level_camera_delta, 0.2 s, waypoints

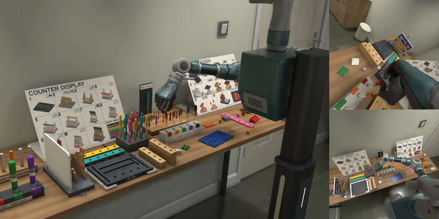R 28 643 1581, -10 99 5, -55 -1 -84, 3, tips 18 33 106, 19 58 108, 7 44 72, -10 40 64, -22 39 58. Base. Camera 785, 1 37 93, 100 -4 0

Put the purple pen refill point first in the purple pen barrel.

R500500500500500499501t500500501i500503500m499500502r500500501l500500501 B500499500
